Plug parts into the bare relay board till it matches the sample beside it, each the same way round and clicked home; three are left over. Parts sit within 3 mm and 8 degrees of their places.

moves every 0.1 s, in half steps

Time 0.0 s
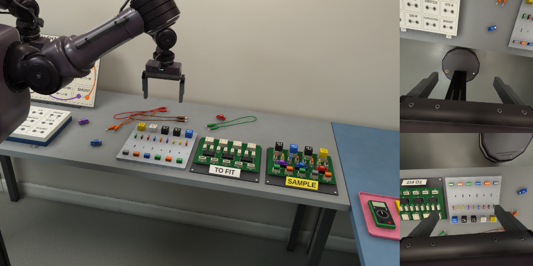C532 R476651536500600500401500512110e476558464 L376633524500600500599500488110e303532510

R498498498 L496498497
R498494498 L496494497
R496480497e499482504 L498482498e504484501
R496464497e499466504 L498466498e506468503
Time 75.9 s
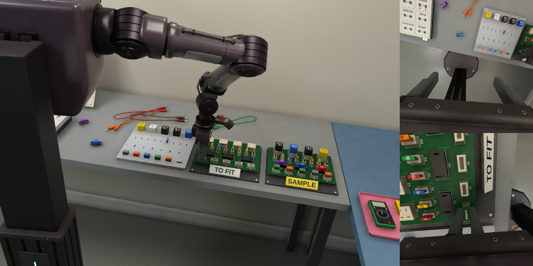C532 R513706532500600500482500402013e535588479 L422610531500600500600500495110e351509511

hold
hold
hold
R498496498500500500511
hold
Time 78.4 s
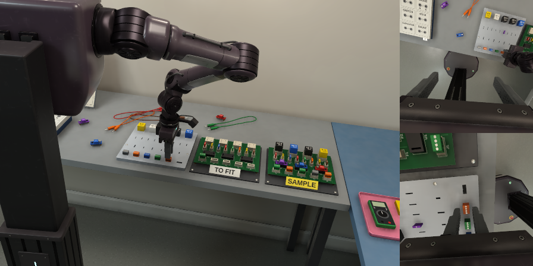C532 R482705529500600500482500402024e532596488 L422610530500600500600500495110e350509511

R496524499
R498524498
R500518498
hold
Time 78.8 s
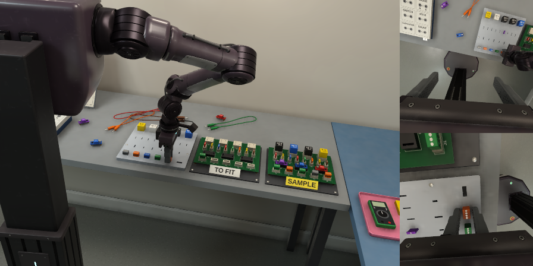C532 R482710529500600499482499402024e530599489 L422610531500600500600500495110e350509511

hold
R498498498502500498476
hold
R498500498500500500500
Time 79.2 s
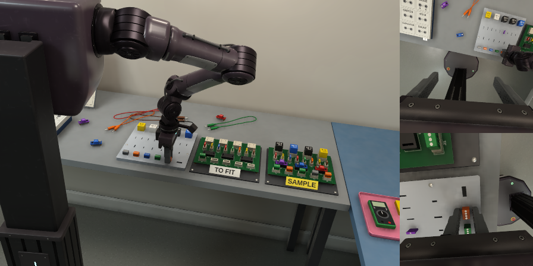C532 R482710529500600500482500402023e530599489 L422610530500600500600500495110e350509511

hold
R498498500
hold
R498496500
R496482497
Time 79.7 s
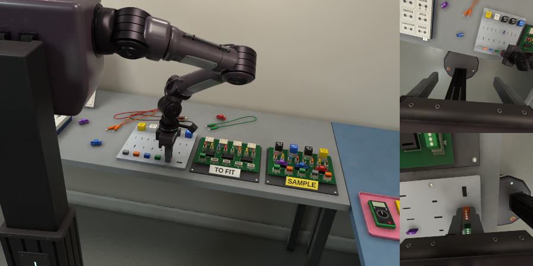C532 R482710529500600500483500402013e530599489 L422610530500600500600500495110e350509511

R500464498
R521448498
R547442498
R575460499
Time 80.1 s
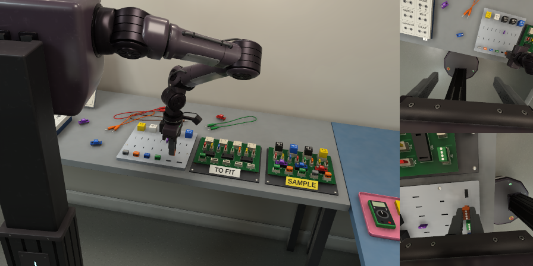C532 R487700529500600500482500402013e533592484 L422610531500600500600500495110e350509511

R598484499
R608496499
R606498499
R598500499
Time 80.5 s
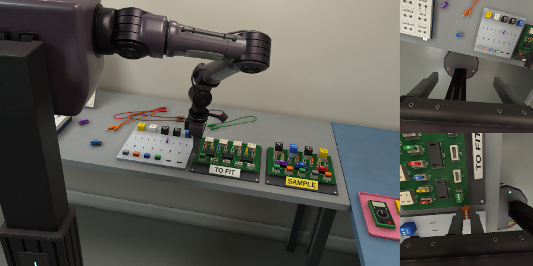C532 R510698530500600500482500402013e536584476 L422610530500600500600500495110e350509511

R587504500
R559514498
R531520497
R511514498
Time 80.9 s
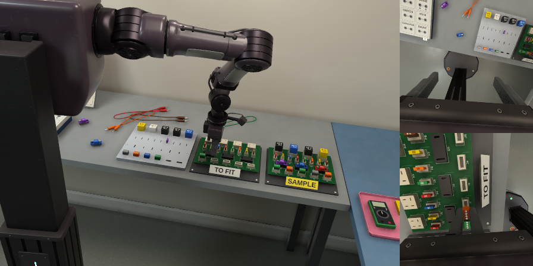C532 R524701530500600500483500402013e536583474 L422610530500600500600500495110e350509511

hold
hold
hold
R496504497
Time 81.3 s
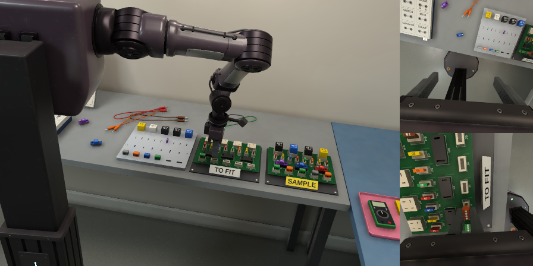C532 R524702530500600500483500402013e536583475 L422610530500600500600500495110e350509511

R496512497
R498514498
R498510500
R498512500
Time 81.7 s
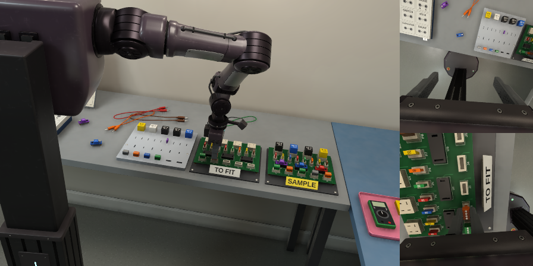C532 R524705530500600500482500402013e536585476 L422610531500600500600500495110e350509511

R496518497
R498526498
R496528497
R496524497
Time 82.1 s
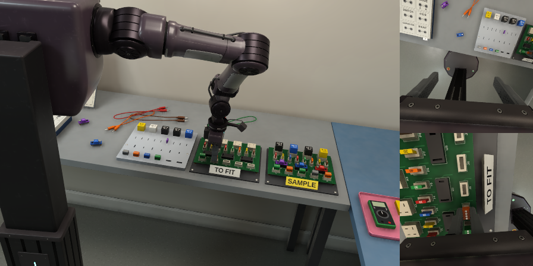C532 R524707530500600500482500402013e536586477 L421610530500600500600500495110e350509511

R496520497
R496508497
R496498497
R496494497
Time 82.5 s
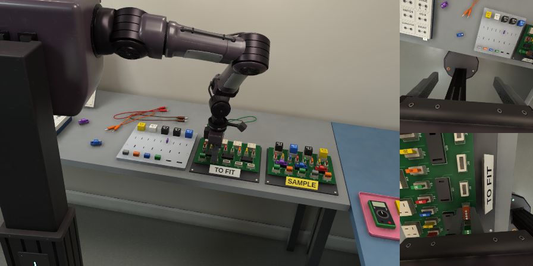C532 R524707530500600500482500402013e536586476 L422610531500600500600500495110e350509511

hold
hold
R496494497500500500511
hold
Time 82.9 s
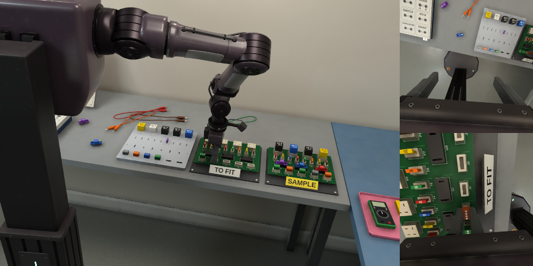C532 R524707530500600500482500402013e536586476 L422610530500600500600500495110e350509511

hold
hold
hold
hold
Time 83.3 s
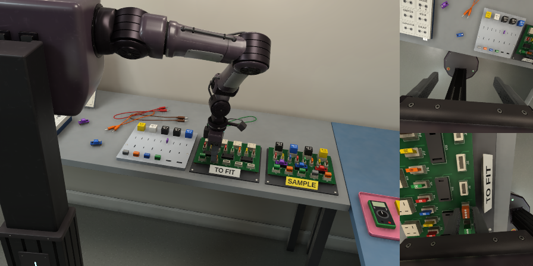C532 R524706530500600500482500402024e536585476 L422610530500600500600500495110e350509511

R498492500
R496478499
R480470498
R449474499
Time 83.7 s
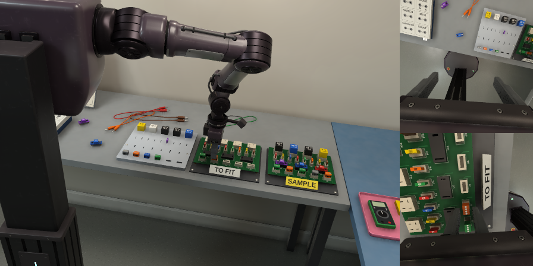C532 R523702530500600500482500402024e536584475 L422610531500600500600500495110e350509511

R423484500
R404494501
R398498500
R398500502e491528539
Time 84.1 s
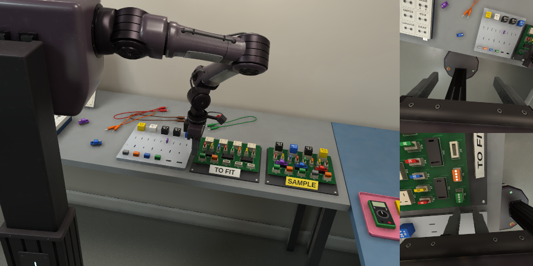C532 R504700530500600500482500402024e535588479 L422610530500600500600500495110e350509511

R398500502
R398500502
R400502500
R411504500
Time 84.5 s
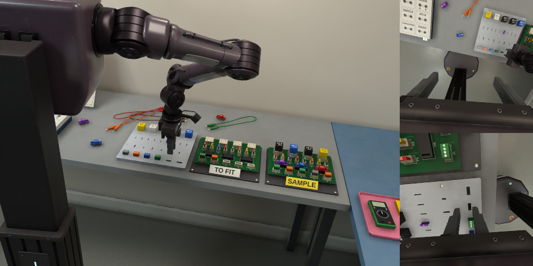C532 R482701531500600500482500402024e532596488 L422610530500600500600500495110e350509511

R433510500
R462518499
R482518499
hold
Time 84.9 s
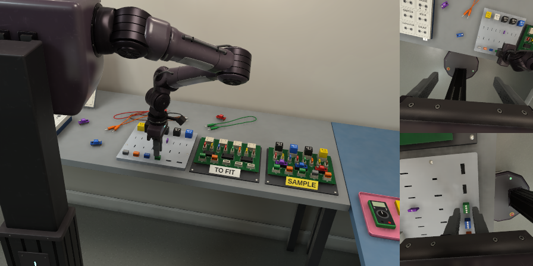C532 R472704531500600500482500402024e528602494 L422610531500600500600500495110e350509511

R498502498
hold
hold
R498510498
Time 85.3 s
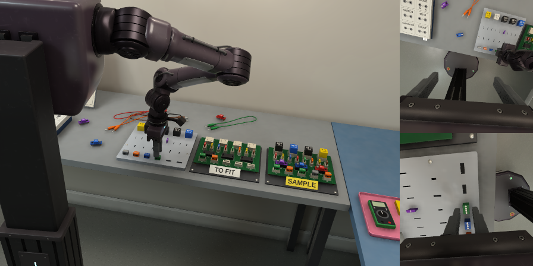C532 R472705531500600500482500402024e528602494 L422610530500600500600500495110e350509511

R500520498
R500522498
R500518500
R498510498
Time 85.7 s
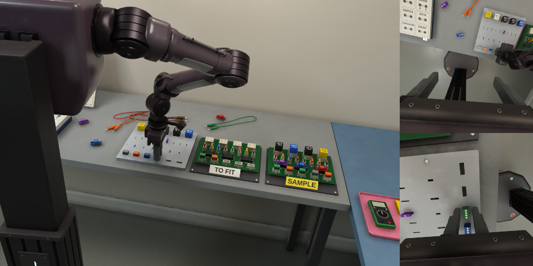C532 R472709531500600500482500402024e527604494 L422610530500600500600500495110e350509511

hold
hold
R498498500500500500476
hold
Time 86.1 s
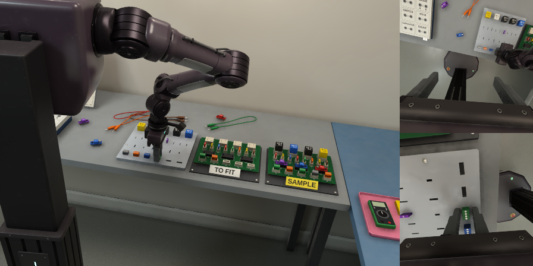C532 R472710531500600500482500402024e527604494 L422610530500600500600500495110e350509511

hold
R498498498
hold
hold
R498496498
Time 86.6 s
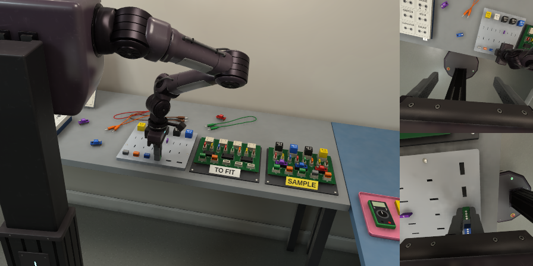C532 R472710531500600500482500402013e527604494 L422610530500600500600500495110e350509511

R498482498
R502466498
R519450497
R540444495
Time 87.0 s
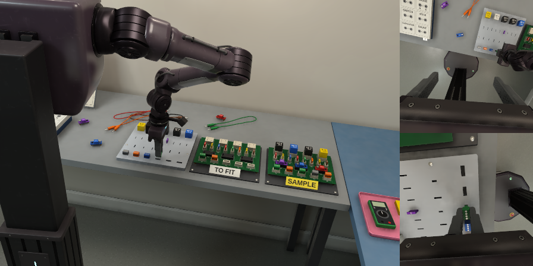C532 R474703531500600500482500402013e529600492 L422610531500600500600500495110e350509511

R570460494
R593482492
R603494492
R603498492
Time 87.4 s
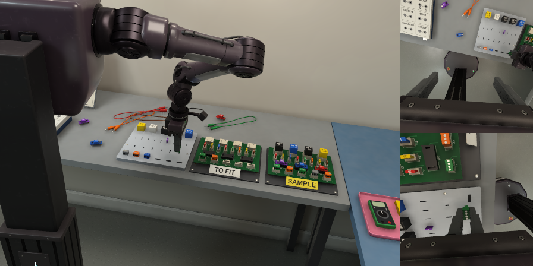C532 R493698530500600500482500402013e534590482 L422610530500600500600500495110e350509511

R603500492
R603498494
R603498492
R601498492
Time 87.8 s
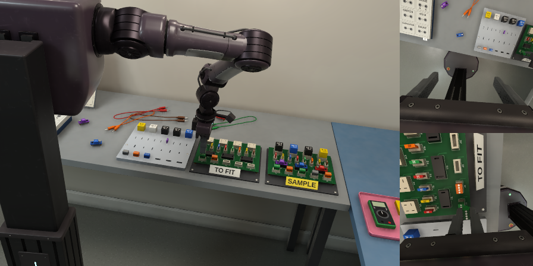C532 R516698529500600500483499402013e536582474 L422610530500600500600500495110e350509511

R595500493
R582504495
R556514496
R527520497
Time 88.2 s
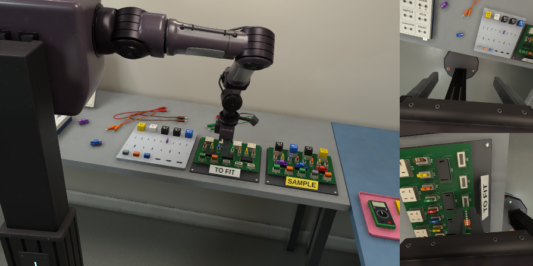C532 R534700528500600500482500402013e537581472 L422610530500600500600500495110e350509511

R507514495
R500502498
hold
hold
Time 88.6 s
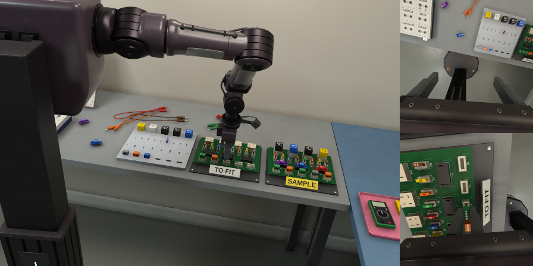C532 R535702528500600500483500402013e537582473 L422610530500600500600500495110e350509511

R498504498
R500510498
R500512498
R498510500
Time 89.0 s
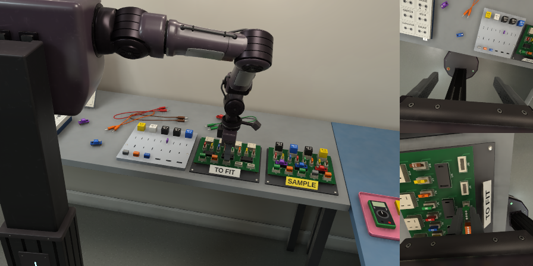C532 R536704528500600500482500402013e536583474 L422610530500600500600500495110e350509511

R496514497
R498518498
R498522498
R498526498
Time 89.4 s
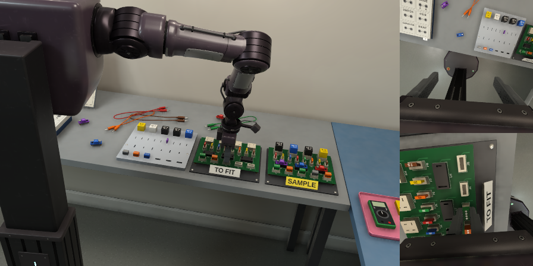C532 R536706528500600500482500402013e536585475 L421610530500600500600500495110e350509511

R498522498
R498520498
R498508498
R498498498
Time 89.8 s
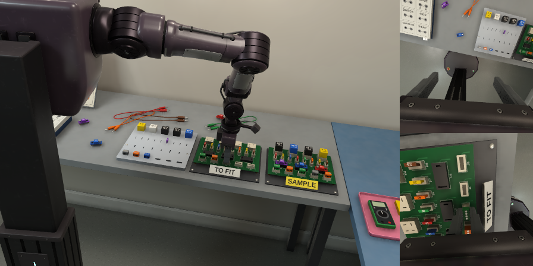C532 R536706528500600500482500402013e536585475 L421610530500600500600500495110e351509512

R498494498
hold
hold
R496496497
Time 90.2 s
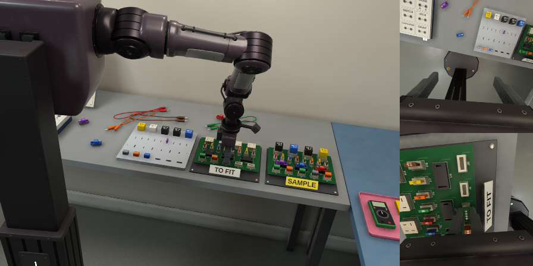C532 R536706528500600500483499402013e536584474 L422610531500600500600500495110e350509511

hold
hold
hold
R498498498
hold
